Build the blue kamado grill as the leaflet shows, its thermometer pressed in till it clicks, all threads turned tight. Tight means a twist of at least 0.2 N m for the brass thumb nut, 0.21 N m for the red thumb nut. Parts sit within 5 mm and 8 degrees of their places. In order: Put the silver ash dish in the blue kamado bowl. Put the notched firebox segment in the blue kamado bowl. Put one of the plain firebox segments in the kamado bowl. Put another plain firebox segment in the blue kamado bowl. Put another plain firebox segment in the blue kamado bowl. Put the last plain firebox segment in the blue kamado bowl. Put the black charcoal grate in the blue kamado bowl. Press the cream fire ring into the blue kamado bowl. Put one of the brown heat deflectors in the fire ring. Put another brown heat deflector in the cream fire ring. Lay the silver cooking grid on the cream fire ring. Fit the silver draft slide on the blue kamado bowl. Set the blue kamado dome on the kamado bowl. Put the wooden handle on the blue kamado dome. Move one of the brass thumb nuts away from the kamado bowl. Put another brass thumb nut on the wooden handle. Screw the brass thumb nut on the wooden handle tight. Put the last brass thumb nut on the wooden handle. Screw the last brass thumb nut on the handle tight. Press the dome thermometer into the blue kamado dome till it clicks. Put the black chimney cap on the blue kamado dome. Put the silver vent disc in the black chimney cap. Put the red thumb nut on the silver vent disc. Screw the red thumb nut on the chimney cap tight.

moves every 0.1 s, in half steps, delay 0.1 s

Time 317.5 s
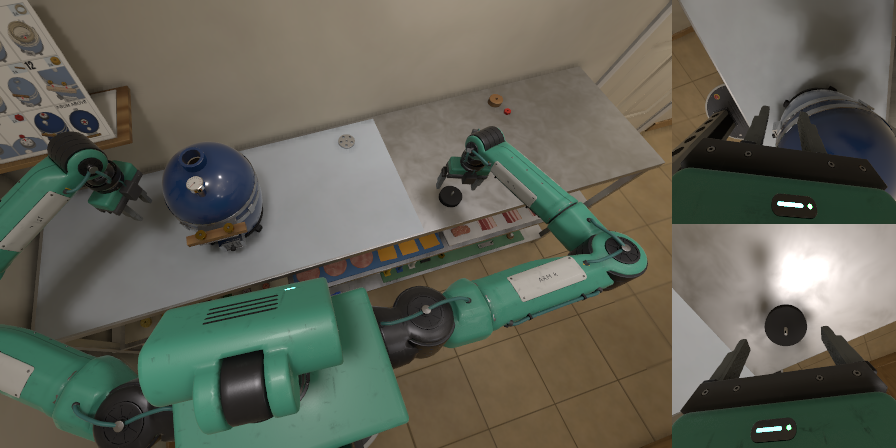C566 R592720384499600500600501495100e632653300 L377676342500600500520500598040e323641268

hold
hold
R500498498
R498498498
R496496498
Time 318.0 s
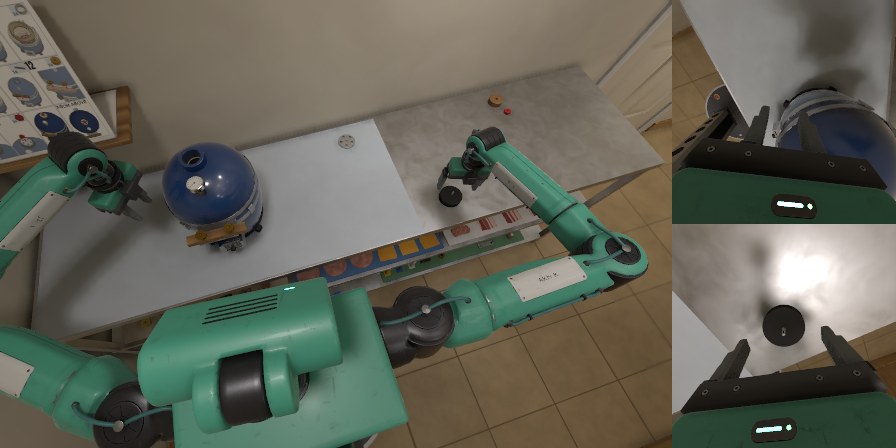C566 R593721383500600500600500496100e632653299 L377676342500600500520500598040e323641268

hold
hold
hold
R498518496
R500540494
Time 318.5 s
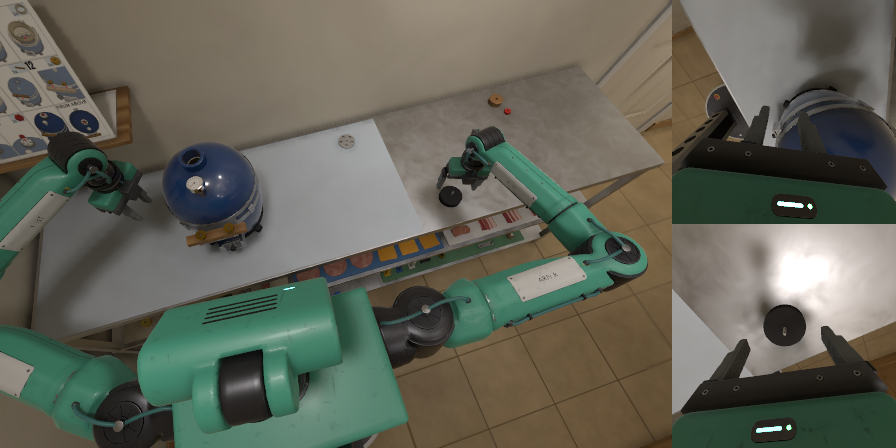C566 R593721383500600500600500496100e632653300 L377676342500600500520500598040e323641268

R500556492
R500560494
R498544496
R498526498
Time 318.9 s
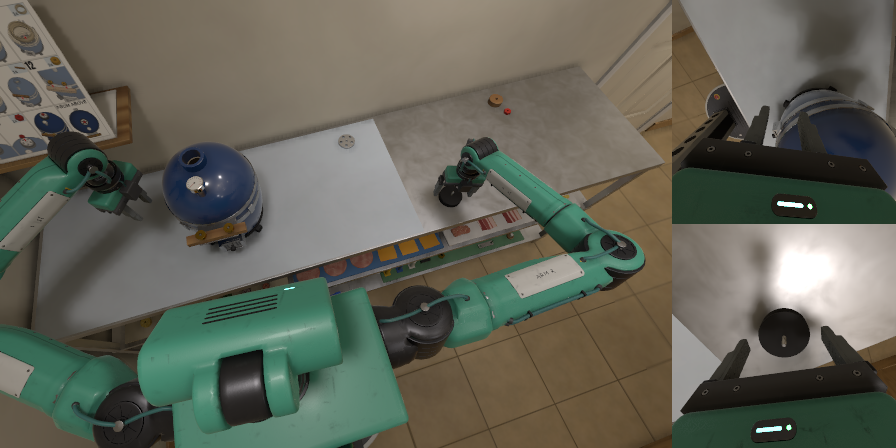C566 R593732382500600500600500496100e631653301 L377676342500600500520500598040e323641268

hold
R500500498
hold
hold
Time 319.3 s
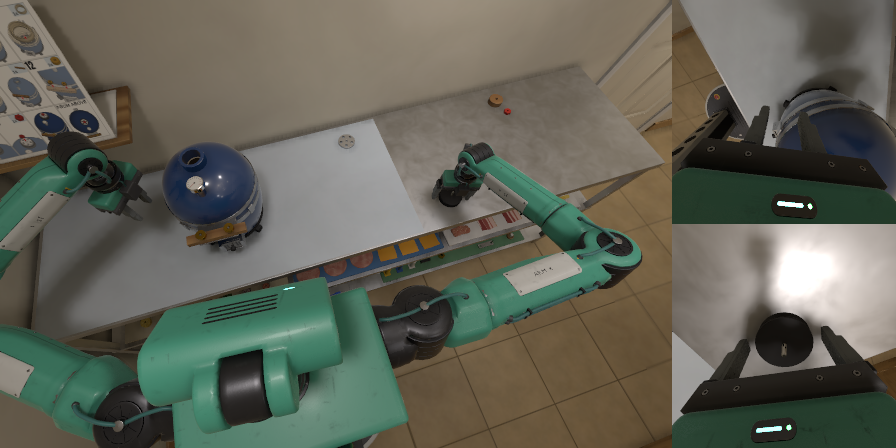C566 R593735382500600500600500496100e631654302 L377676342500600500520500598040e323641268

R500498498500500500460
R498498498500500500460
R498498496500500500460
R500496496502500500460
R500496498502500500490
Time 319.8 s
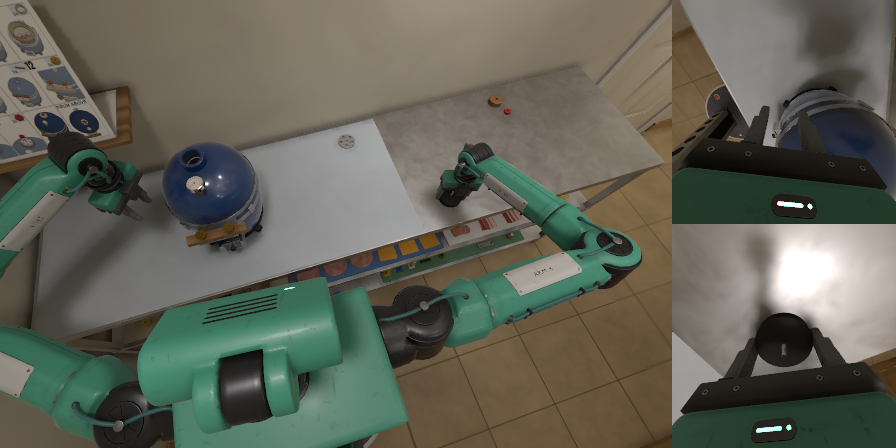C566 R593735382500600500600500496073e631654302 L377676342500600500520500598040e323641268

R500498498500500500490
R496490498500500500490
R492474496
R474452488500498500500
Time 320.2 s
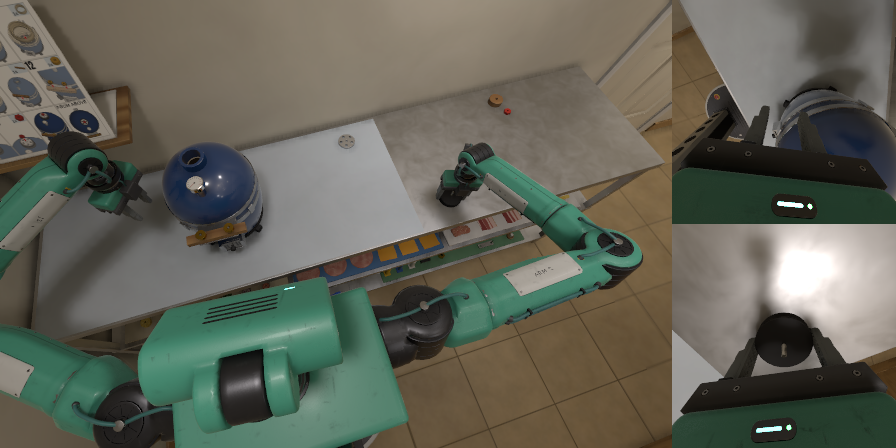C566 R593735382500600500600500496073e631654301 L377676342500600500520500598040e323641268

R448434479500494500500
R428422471500492500500
R422418469500492500500
R420420467500492500500
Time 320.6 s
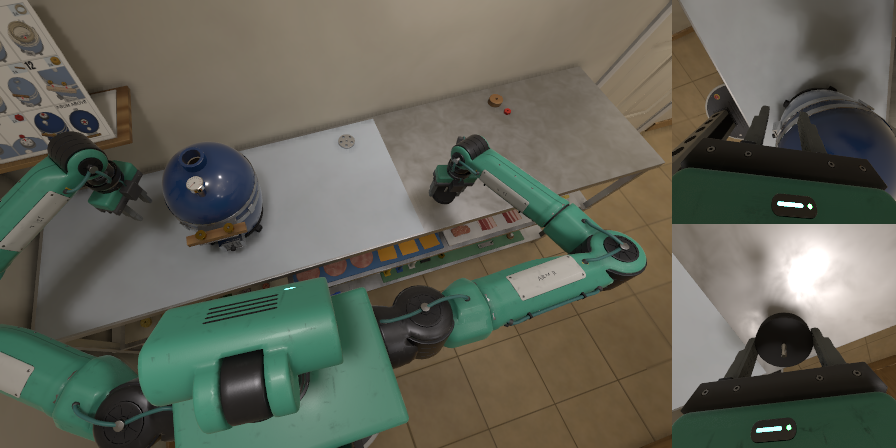C566 R581721378500600500600500500073e632653300 L377676342500600500520500598040e323641268

R420422467500492500500
R420422467498492500500
R422420469498492500500
R420420469500492500500e481492548 Le502500502
